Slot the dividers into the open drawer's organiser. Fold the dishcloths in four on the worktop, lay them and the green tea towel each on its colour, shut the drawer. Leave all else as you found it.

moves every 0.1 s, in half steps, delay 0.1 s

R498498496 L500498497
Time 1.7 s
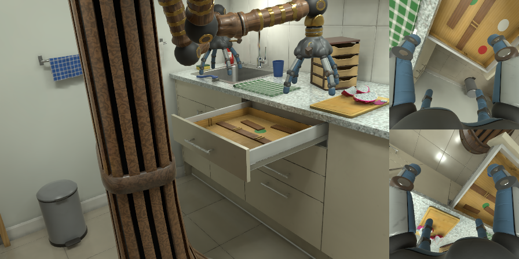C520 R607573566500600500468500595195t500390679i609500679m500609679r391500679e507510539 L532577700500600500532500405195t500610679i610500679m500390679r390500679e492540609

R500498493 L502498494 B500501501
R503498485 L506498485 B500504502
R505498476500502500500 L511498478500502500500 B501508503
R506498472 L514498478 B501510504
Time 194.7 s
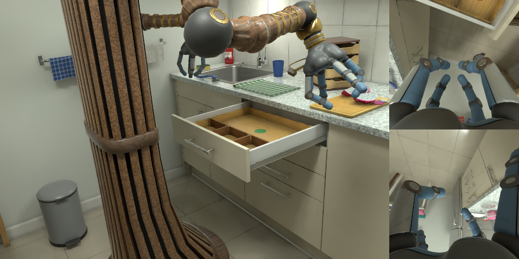C520 R607568496534587463594467510062t500459672i643500660m500540672r354500658e507508450 L489580713481597516506518402036t500528679i527500678m500472679r472500679e402501725

R487484453492514494500 L459490556505484514500e499452532
R484484454494514495500 L457490552505480514500e503458530
R484484451494514495500e469512505 L455492548505480514500e502456528
R482484450492514497500e458524516 L448492544504482515500e502452528
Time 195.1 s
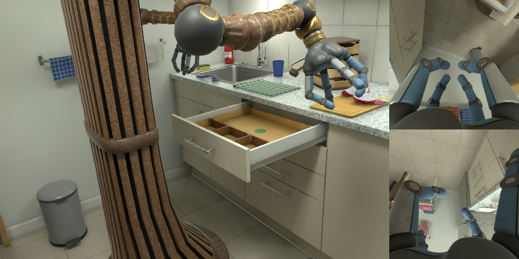C520 R604565485533583456593464502062t500459672i643500660m500540672r354500658e501507449 L480578724469594516518522404036t500528679i527500678m500472679r472500679e401492731

R479484450492514494500e463514513 L444490543505482516500e496458522
R481484451492512494500 L442490539504482515500e496452522
R481484449494512495500 L440492535504480515500e495454521
R479486447494514495500 L438492531505480514500e487468511
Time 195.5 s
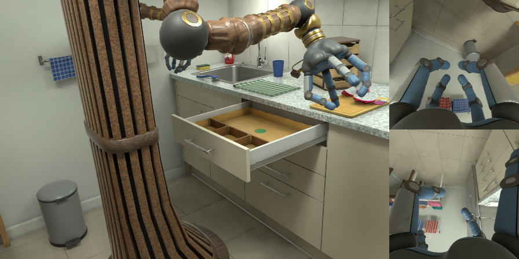C520 R600561476532580449592461496062t500459672i643500660m500540672r354500658e495508450 L468577733458590514526527407036t500528679i527500678m500472679r472500679e400484735

R478488449494514495500e465512511 L435492527505482514500e487466511
R476486448492512494500e456524522 L432490525504482515500e492452514
R475486447492514494500e462514514 L431492524504482515500e487466508
R475488447494514495500 L429494520504480515500e477484498
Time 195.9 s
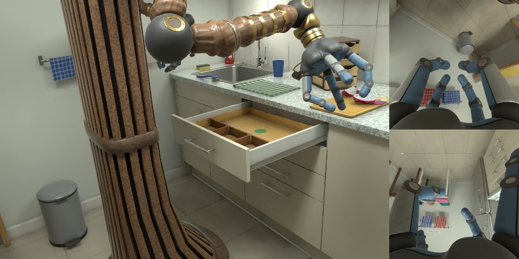C520 R595558463529575441589456488062t500459672i643500660m500540672r354500658e485510452 L452575740446583510537535414036t500528679i527500678m500472679r472500679e396473738

R475488447494512495500 L427494516504480515500e483472503
R474488444492512497500e468498506 L426494513504482515500e490458510
R474490444492514497500e461520526 L426494513505482514500e485468504
R473490445492514494500e462520524 L427496508505482514500e475486494
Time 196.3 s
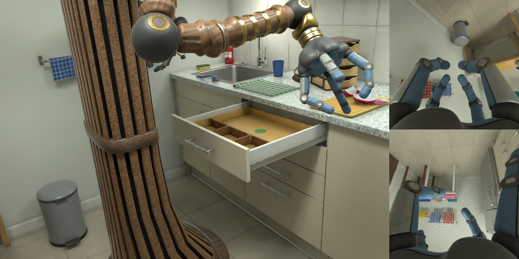C520 R589556451525572435586453482062t500459672i643500660m500540672r354500658e477511454 L436574743436577504545542421036t500527679i527500678m500472679r472500679e391467739

R472490450492512494500 L429496505502482514500
R473490453494510495500 L433496503503484512500
R476492455495510496500 L439496502503486512500
R480494460495510496500 L446496500503488510500e492478501
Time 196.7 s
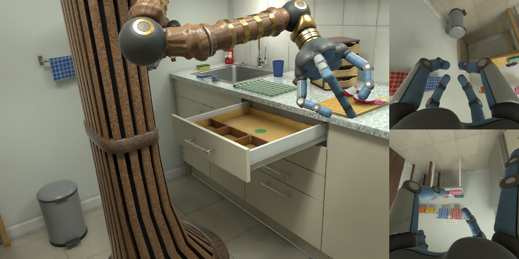C520 R584553442522568430583449478062t500459672i643500660m500540672r354500658e471511455 L422573744430571498550548428036t500527679i527500678m500472679r472500679e386466737

R482496464495508496500e479508515 L454498499503488510500e502464511
R485498469497506498500e478518523 L461498499503490510500e501476506
R486498475497506498500e483518523 L467498498502492507500e491492498
R488496479497506498500e488508513 L472498497502494504500e489496495
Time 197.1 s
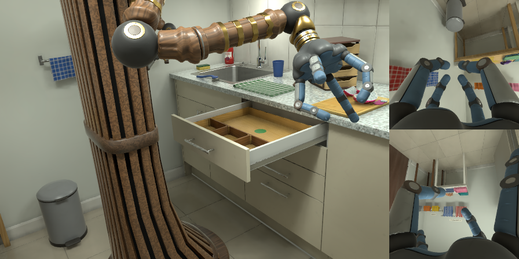C520 R580553434520565427581447474062t500459672i643500660m500540672r354500658e467512458 L412573744425566494552553433036t500527679i527500678m500472679r472500679e385461737

R489498482 L478498496500496503500
R492500487 L485498497500496503500
R497500490500502500500 L491498496
hold
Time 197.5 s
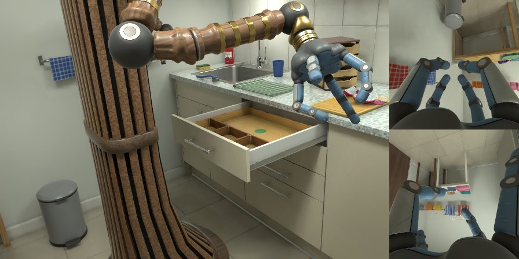C520 R578552431519564426580446473062t500459672i643500660m500540672r354500658e464513459 L408572744424564491553554435036t500527679i527500678m500472679r472500679e383461737

hold
hold
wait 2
R500502497 L501500496
hold
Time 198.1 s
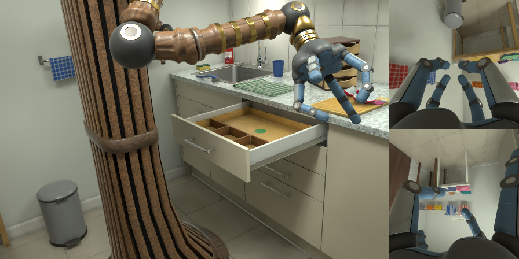C520 R578552431518564426580446472062t500459672i643500660m500540672r354500658e465513459 L408572744424564491553554435036t500527679i527500678m500472679r472500679e383461736

R500502497
hold
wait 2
L501498498
L507500498498502499500
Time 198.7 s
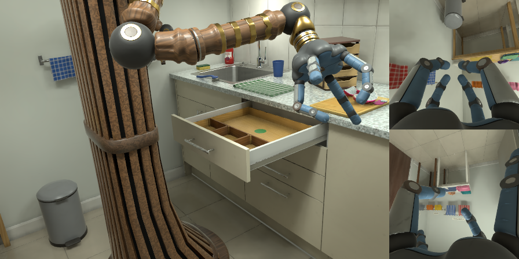C520 R578552431518564426580446473062t500459672i643500660m500540672r354500658e465513460 L408573743424564491553554435036t500527679i527500678m500472679r472500679e383461736

L517504497498504496500
L527508497498508493500
L537508497496510492500e512518501
L545510496494512491500e514524501
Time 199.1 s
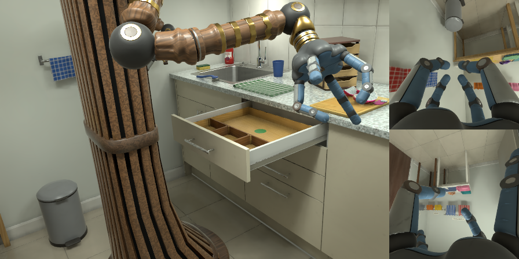C520 R578552431518564426580446472062t500459672i643500660m500540672r354500658e465513460 L414574743426567494552550431036t500527679i527500678m500472679r472500679e385463737

L552512496494514488500e518520503
L562514493494516488500e522522504
L572516493493520485500e525526503
L580516492492522484500e526532502
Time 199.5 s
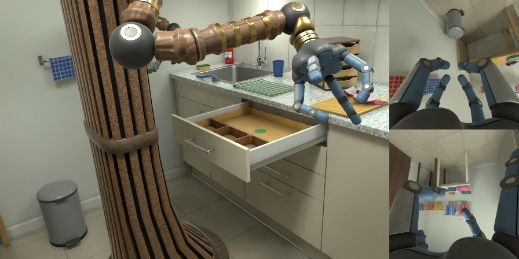C520 R578552431518564426580446473062t500459672i643500660m500540672r354500658e465513459 L428578743432574499547542422036t500527679i527500678m500472679r472500679e390468738

L588516488491524481500e527534500
L598514485490526480500e530536500
L603512481491528478500e534540498
L609512476491530478500e535542496
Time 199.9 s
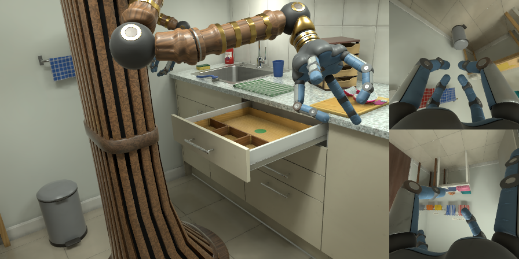C520 R578552431518564426580446472062t500459672i643500660m500540672r354500658e465513459 L450582740444582505536530411036t500527679i527500678m500472679r472500679e397476737

L616508474491532476500e539544494
L621504470491534476500e540546492
L625500465492536474500e543548489
L630496459490538473500e545550486
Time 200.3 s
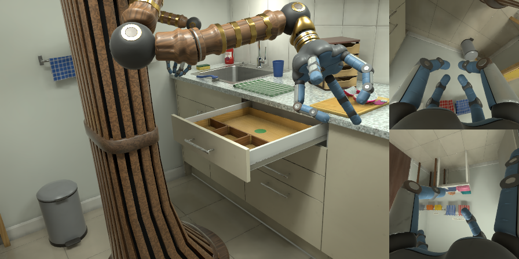C520 R578552431518564426580446472062t500459672i643500660m500540672r354500658e465513459 L474583735458590510519519404036t500527679i527500678m500472679r472500679e404484737

L631492453491538471500e546550484
L633486451493538472500e549552481
L633480447494540471500e548554475
L631474443495540469500e548554471
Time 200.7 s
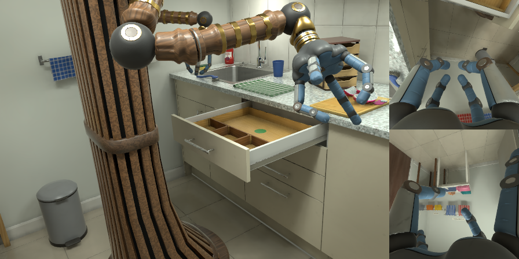C520 R578552431518564426580446472062t500459672i643500660m500540672r354500658e465513460 L504581725480597512493511401036t500527679i527500678m500472679r472500679e415495733

L628468440498540469500e548556468
L625462438500540470500e549556464
L620456434500540470500e548556458
L615452435501538468500e546554454
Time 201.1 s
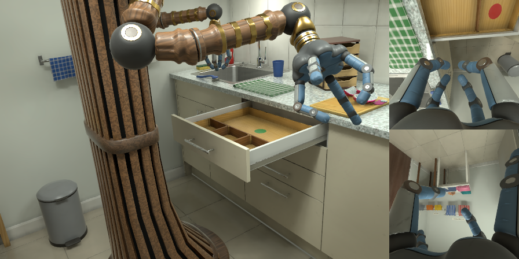C520 R579552431518564426580446472062t500459672i643500660m500540672r354500658e465513459 L533574711505599512466513407036t500527679i527500678m500472679r472500679e426507726

L608448438504538468500e543554452
L601444437505536469500e542554446
L594442440508534469500e540552442
L584442443508532469500e535550439
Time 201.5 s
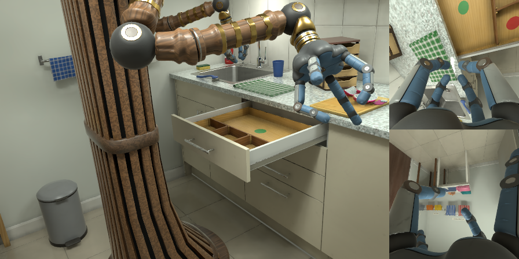C520 R579552431518564426580446472062t500459672i643500660m500540672r354500658e465513460 L560561695532594509444526422036t500527679i527500678m500472679r472500679e439520713

L575440446510530470500e533550435
L565440451511528471500e531548431
L556442457512526474500e528546428
L549446464513522475500e524544426
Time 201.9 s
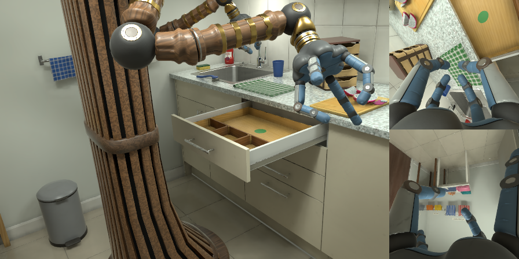C520 R579552431518564426580446472062t500459672i643500660m500540672r354500658e465513460 L576548684551586506435543438036t500527679i527500678m500472679r472500679e447530699

L541450468515520476500e518542424
L532454474517518477500e512538422
L524458478517516480500e509536420
L516464482519514481500e506534420
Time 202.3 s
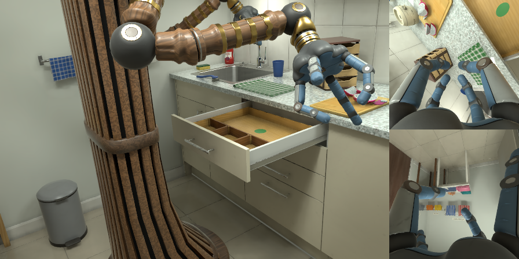C520 R579552431518564426580446472062t500459672i643500660m500540672r354500658e465513460 L584539678563577507435558451036t500527679i527500678m500472679r472500679e450536687

L508472486519512484500e501530421
L502480491518510489500e498526422
L495484496519508491500e495524422
L490490500520508493500e491522424
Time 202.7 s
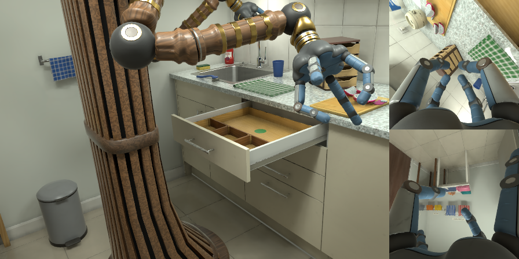C520 R579552431518564426580446472062t500459672i643500660m500540672r354500658e465513460 L586533676571570510437570466036t500527679i527500678m500472679r472500679e450543671

L486496502519506494500e489518427
L480502503520504497500e485516429
L475508504520504500500e481512434
L472510507519504501500e481510439
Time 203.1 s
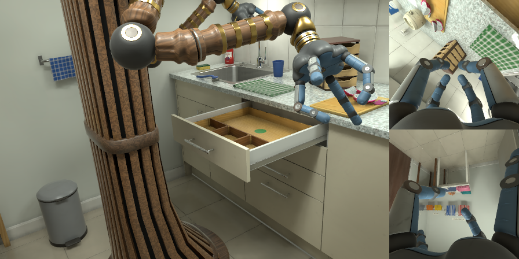C520 R579553431518564426580446472062t500459672i643500660m500540672r354500658e465513460 L583533676574566516437575480036t500527679i527500678m500472679r472500679e448547655

L470514508518504503500
L467518508518504506500
L465520511518502506500
L463520510517502507500
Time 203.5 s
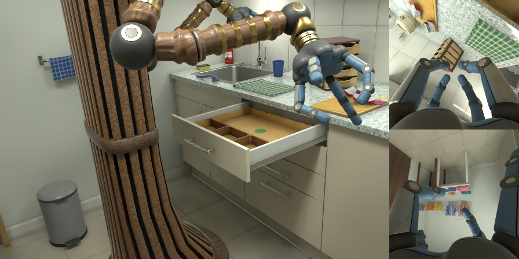C520 R579553431518564426580446472062t500459672i643500660m500540672r354500658e465513460 L577536678573565523435575493036t500527679i527500678m500472679r472500679e443549642

L461522509516502509500e475500459
L461522509516504509500e473500465
L461522506516504509500e473500465
L461522509515502511500
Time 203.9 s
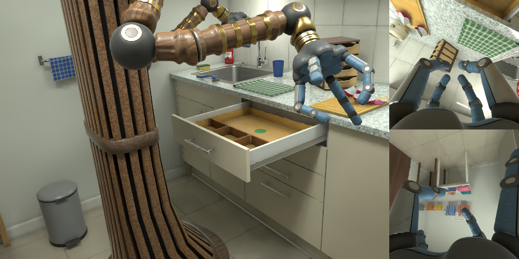C520 R579553431518564426580446472062t500459672i643500660m500540672r354500658e465513460 L569541680569566529430571504036t500527679i527500678m500472679r472500679e437549632

L462520507513502509500
L465518507511502508500
L469518505510502510500
L471516506510502510500
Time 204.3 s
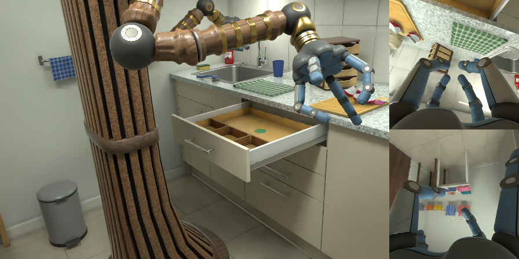C520 R579552431518564426580446472062t500459672i643500660m500540672r354500658e465513460 L562546682565568534426566512036t500527679i527500678m500472679r472500679e432548624

L472514507508502509500
L476510505506502505500e484498491
L480508503505500504500e486498495
L485508504504500505500
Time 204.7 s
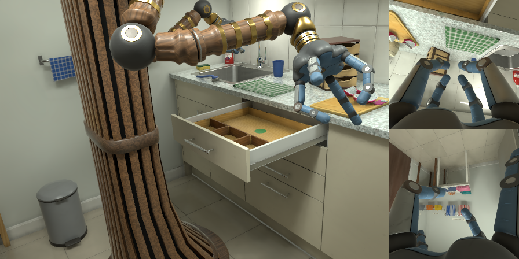C520 R579553431518564426580446472062t500459672i643500660m500540672r354500658e465513460 L556549683562569537423561517036t500527679i527500678m500472679r472500679e428548620

L488506503
L492502501502502501500
hold
L497500500
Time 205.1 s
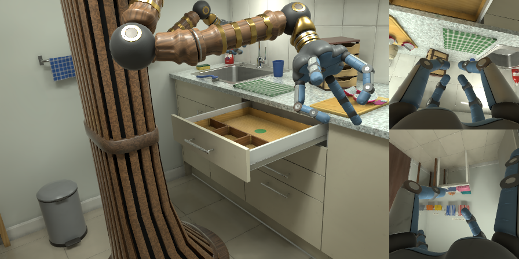C520 R579553431518564426580446472062t500459672i643500660m500540672r354500658e465513460 L555550683561570538421559519036t500527679i527500678m500472679r472500679e426547619

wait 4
L498500503
L496500505
hold
hold
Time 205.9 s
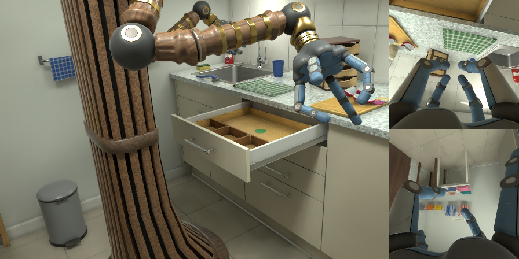C520 R579552431518564426580446472062t500459672i643500660m500540672r354500658e465513459 L554550684561570538421559519036t500527679i527500678m500472679r472500679e427547619

hold
Rt500498501i503500497m500503501r501500501
Rt500483508i495500504m500517507r509500507
Rt500459511i482500512m500539510r521500515
Rt500445506i472500516m500557506r530500518
Rt500452498i477500511m500551499r527500514
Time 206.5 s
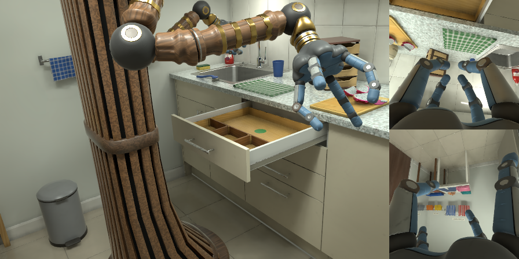C520 R579553431518564426580446472121t500428683i629500671m500568682r368500668e465513459 L554550684561570538421559519036t500527679i527500678m500472679r472500679e426547619

Rt500475496i485500505
Rt500488497
hold
hold
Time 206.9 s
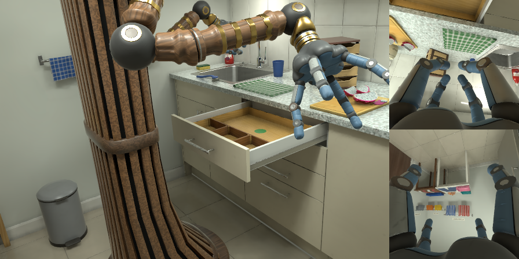C520 R579552431518564426580446472195t500390679i609500679m500609679r390500679e465513459 L554550684561570538421559519036t500527679i527500678m500472679r472500679e426547619

Rt500501500
R498498503t500509500i495500500m500495500r505500500
R500498507498498499500t500513500i490500500m500490500r511500500
R503498512498496499500t500511500i489500500m500489500r511500500
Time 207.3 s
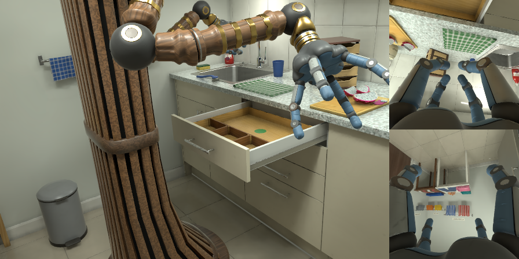C520 R579552431518564426580446473191t500396679i606500679m500606680r394500679e465513460 L554550684561570538421559519036t500527679i527500678m500472679r472500679e426547619

R509498519500494500500t500508499i489500499m500490499r511500499
R514500528500492500500t500505500i489500500m500490500r511500500
R518500536501488498500t500504500i489500500m500489500r511500500
R523500547501486498500t500506500i488500500m500489500r512500500e512498494
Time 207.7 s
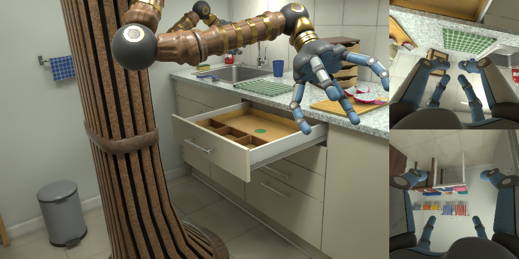C520 R582553436522564427581446477166t500407679i591500679m500592679r409500679e466514460 L554550684561570538421559519036t500527679i527500678m500472679r472500679e426547619

R525500553503482500500t500507500i489500500m500489500r511500500
R529500561502480501500t500508500i489500500m500489500r512500500
R534502569501478498500t500508500i488500500m500489500r512500500
R536502579501476498500t500508500i488500500m500489500r512500500e525502493
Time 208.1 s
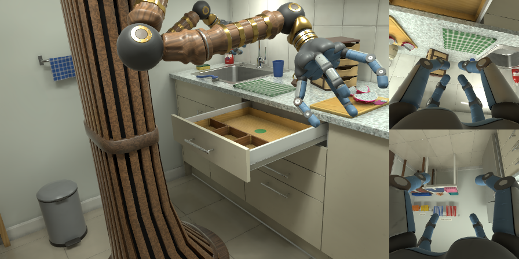C520 R589553448532565431583446488142t500416679i577500679m500578679r424500679e469514459 L554550684561570538421559519036t500527679i527500678m500472679r472500679e426547619

R539500583503472500500t500509500i488500500m500489500r512500500e530498490
R538500587503472500500t500509500i488500500m500488500r512500500e530500492
R535500588501472498500t500509500i488500500m500488500r512500500e531502495
R533500586501470498500t500511500i488500500m500488500r512500500e529502494
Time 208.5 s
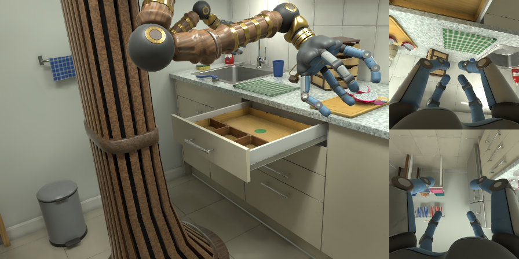C520 R600554469547565441584445506114t500429679i560500679m500562679r440500679e477515457 L555550684561570538421559519036t500527679i527500678m500472679r472500679e426547619

R532500585503470500500t500512500i487500500m500487500r512500500e529502494
R529500586503470500500t500512500i494500500m500487500r510500500e531500495
R526500586504472498500t500512500i494500500m500494500r505500500e529498494
R523500584504472498500t500512500i496500500m500496500r504500500
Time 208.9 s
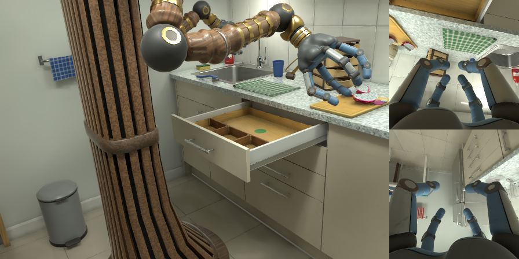C520 R607554486558566452581445522087t500442679i550500679m500549679r452500679e483515457 L555550684561570538421559519036t500527679i527500678m500472679r472500679e426547619

R520500581503470500500t500502499i496500499m500496499r504500499
R517500582503470500500t500503499i491500498m500491498r508500498
R515498581501470498500t500505500i499500500m500499500r500501500e530494492
R512498578501472498500t500503500i498500500m500498500r502500500e532492491
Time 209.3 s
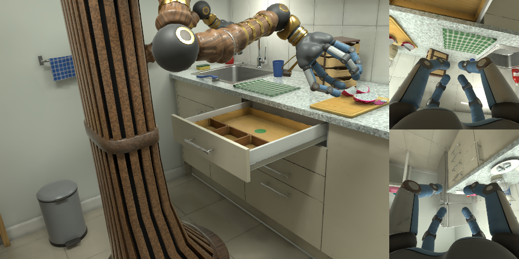C520 R612555505567567467574444538073t500450678i543500678m500542678r458500678e489516456 L555550684561570538421559519036t500527679i527500678m500472679r472500679e426547619

R509498579503472500500i503500501m500504501r496500501e529494491
R506498579504470498500t500502500e528494493
R502498576504470498500e527490490
R500498574503470500500m500501500r499500500e528490493
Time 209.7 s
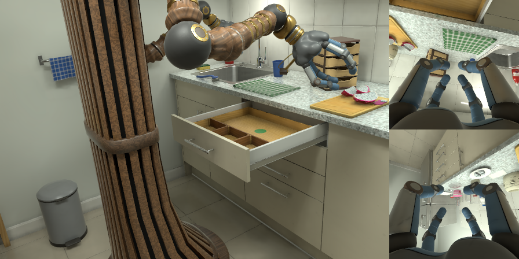C520 R615555524573566485562443553072t500454679i545500679m500545679r454500679e498514454 L555550684561570538421559519036t500527679i527500678m500472679r472500679e426547619

R499498576503470500500i501500500e531490495
R497498575503472500500e534492495
R496498576503472500500e535492496
R495496578501470498500e537492497
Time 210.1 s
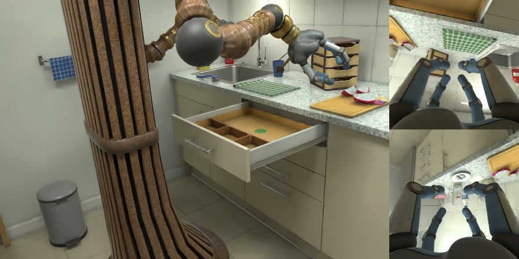C520 R616555540575566500551442563072t500455679i546500679m500546679r454500679e503513454 L555550684561570538421559519036t500527679i527500678m500472679r472500679e426547619

R495496578501470498500e538492498
R492496578503470500500e542492501
R492496578503472500500e543492502
R489496579503472500500e546494504
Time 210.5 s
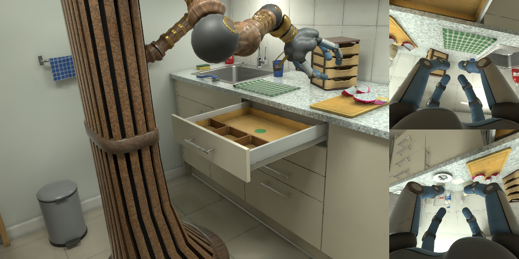C520 R615555557573566517536442573072t500455679i546500679m500546679r454500679e512512454 L555550684561570538421559519036t500527679i527500678m500472679r472500679e426547619

R489496579503470500500e548492505
R486496579503470500500e548492508
R485496578503472500500e552492511
R482496579503472500500e553492512
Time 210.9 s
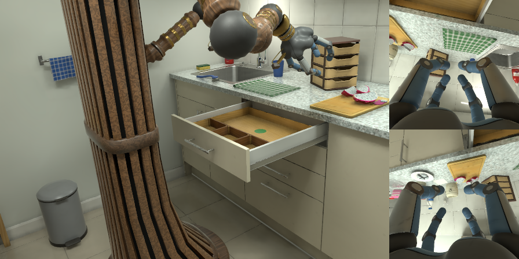C520 R613554575568565533519440578072t500455679i546500679m500546679r454500679e523511456 L555550684561570538421559519036t500527679i527500678m500472679r472500679e426547619

R481496580503470500500e554490515
R479494579501470498500e557488517
R478494578501470498500e552492521
R476494577503472500500e532512528
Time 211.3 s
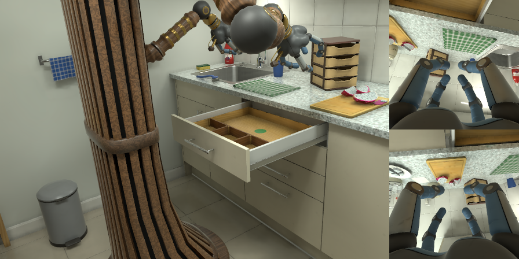C520 R609554593559565548502440580072t500455679i546500679m500546679r454500679e535509460 L555550684561570538421559519036t500527679i527500678m500472679r472500679e426547619

R475494571503474500500e525516531
R474494565503476500500e534504525
R475496558503478500500e523510527
R478496551503482500500e507518528
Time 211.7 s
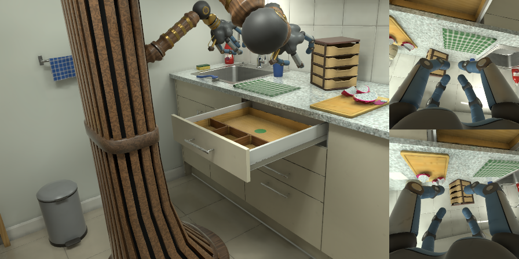C520 R605553609549564559487438578072t500455679i546500679m500546679r454500679e543511466 L554550684561570538421559519036t500527679i527500678m500472679r472500679e426547619

R479496542503484500500e513510522
R481496536501486498500e520502517
R484498528500490500500e511506515
R487496521500492500500e499512514
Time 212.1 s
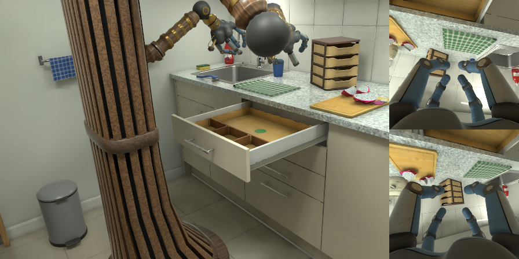C520 R601552618542563565478438575072t500455679i546500679m500546679r454500679e546514471 L555550684561570538421559519036t500527679i527500678m500472679r472500679e426547619

R491498513e492514511
R494498508501498498500e492512507
Re495506504
hold
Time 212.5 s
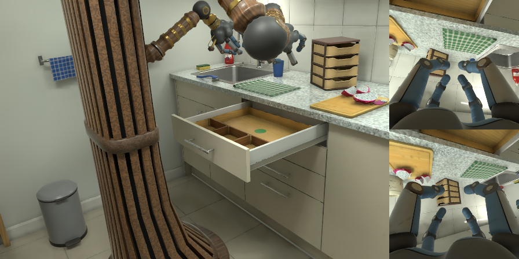C520 R600552621541563567475437574072t500455679i546500679m500546679r454500679e544517474 L554550684561570538421559519036t500527679i527500678m500472679r472500679e426547619

hold
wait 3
R494496501
R493496502
hold
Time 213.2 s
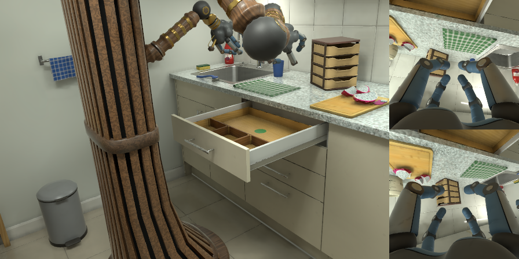C520 R599552621541563567475437574072t500455679i546500679m500546679r454500679e544517474 L555550684561570538421559519036t500527679i527500678m500472679r472500679e426547619

hold
hold
B500502502
B498511510
B495525523
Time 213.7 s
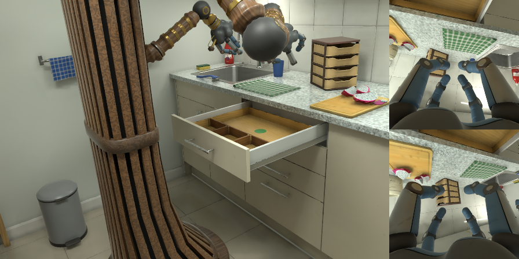C520 R599552622540563567475437574072t500455679i546500679m500546679r454500679e544517475 L554550684561570538421559519036t500527679i527500678m500472679r472500679e426547619

B492538536
B490549546
R488494509498500499500 B488556553
B488559555
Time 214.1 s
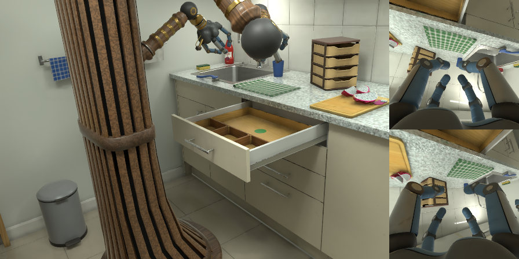C520 R579552653532563571466437570072t500455679i546500679m500546679r454500679e542517506 L527550710556570545420559509036t500527679i527500678m500472679r472500679e404547630

L499498494500500500500 B488556554
B489550548
B491540540
B494528528
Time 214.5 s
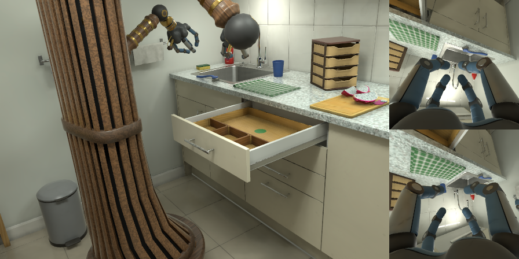C520 R551552687522563575456438565072t500455679i546500679m500546679r454500679e537517530 L491550736549570552419559498036t500527679i527500678m500472679r472500679e385547639

B497514515
B500504507
B503500509
B505501518
